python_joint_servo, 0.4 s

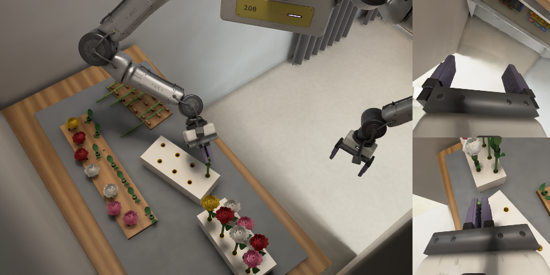R joints 38 47 -99 116 -27 -44 85, 372 -114 1004, 67 48 -57, 58 -81 0, 6. L joints 46 71 -115 121 5 -39 71, 253 338 956, 31 -14 -94, -42 -91 0, 94. Torso joints 609. Base. Camera 1001 1 2131, -53 -10 -84, -22 98 2
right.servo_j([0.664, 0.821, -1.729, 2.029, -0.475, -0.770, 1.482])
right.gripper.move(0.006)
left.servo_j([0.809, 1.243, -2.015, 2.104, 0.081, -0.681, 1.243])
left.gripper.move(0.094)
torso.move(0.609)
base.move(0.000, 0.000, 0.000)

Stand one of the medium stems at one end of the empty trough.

right.servo_j([0.641, 0.806, -1.727, 1.984, -0.512, -0.750, 1.511])
right.gripper.move(0.024)
left.servo_j([0.807, 1.241, -2.014, 2.102, 0.079, -0.680, 1.245])
torso.move(0.610)
